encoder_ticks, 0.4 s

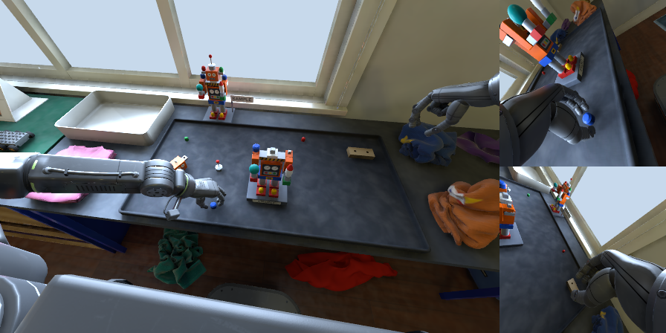R joints 123 76 -109 106 101 -64 1, 499 -324 283, 0 0 -100, 87 50 0, 19, tips 13 23 104, 20 55 106, 5 55 105, -8 34 55, -18 33 50. L joints 88 67 -121 130 57 -29 15, 374 162 23, -1 0 -100, -50 86 0, 28, tips 12 -19 104, 20 -60 105, 5 -60 105, -8 -34 56, -18 -32 50. Torso joints 611. Base. Camera 127 10 554, 61 9 -79, 14 -99 0
3452,2913,812,3259,3199,1318,2055,19,13,23,104,20,55,106,5,55,105,-8,34,55,-18,33,50,3047,2813,670,3522,2701,1716,2214,28,12,-19,104,20,-60,105,5,-60,105,-8,-34,56,-18,-32,50,611,0,0,2048

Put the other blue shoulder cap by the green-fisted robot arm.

3452,2913,812,3259,3199,1318,2055,19,13,24,104,20,55,106,5,55,105,-8,34,55,-18,33,49,3038,2811,671,3518,2691,1720,2218,0,13,-26,104,20,-49,105,5,-51,105,-8,-34,56,-17,-32,51,611,0,0,2048
